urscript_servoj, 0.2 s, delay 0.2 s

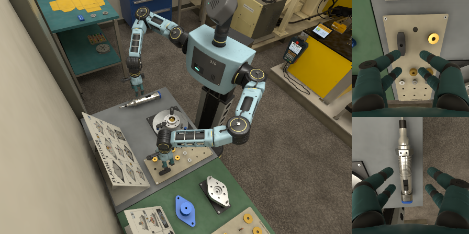R joints 48 94 -72 132 -104 70 -29, 317 -349 101, 0 0 -100, -36 -93 0, 59, tips 19 -38 131, 19 38 131, -19 37 131, -19 -38 131. L joints 84 26 -102 76 -92 75 -57, 531 117 91, -1 0 -100, -31 -95 1, 32, tips 18 24 131, 19 -24 131, -19 -24 131, -19 24 131. Torso joints 804. Base. Camera 845 428 1079, -45 -38 -81, -69 72 5
servoj([0.8451, 1.6470, -1.2623, 2.3013, -1.8215, 1.2302, -0.4990]) # right
rq_move(120) # right
set_thumb([0.019, -0.038, 0.131]) # right
set_index([0.019, 0.038, 0.131]) # right
set_middle([-0.019, 0.037, 0.131]) # right
set_ring([-0.019, -0.038, 0.131]) # right
servoj([1.4621, 0.4506, -1.7772, 1.3340, -1.5995, 1.3024, -0.9875]) # left
rq_move(182) # left
set_thumb([0.018, 0.024, 0.131]) # left
set_index([0.019, -0.024, 0.131]) # left
set_middle([-0.019, -0.024, 0.131]) # left
set_ring([-0.019, 0.024, 0.131]) # left
set_torso([0.804])
set_base([0.000, 0.000, 0.0000])

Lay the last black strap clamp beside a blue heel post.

servoj([0.8449, 1.6478, -1.2625, 2.3021, -1.8215, 1.2300, -0.4989]) # right
set_thumb([0.018, -0.038, 0.131]) # right
set_middle([-0.019, 0.038, 0.131]) # right
servoj([1.3645, 0.4166, -1.7986, 1.1726, -1.6283, 1.2060, -1.1016]) # left
rq_move(181) # left
set_ring([-0.019, 0.023, 0.130]) # left
set_base([0.000, 0.000, 0.0002])
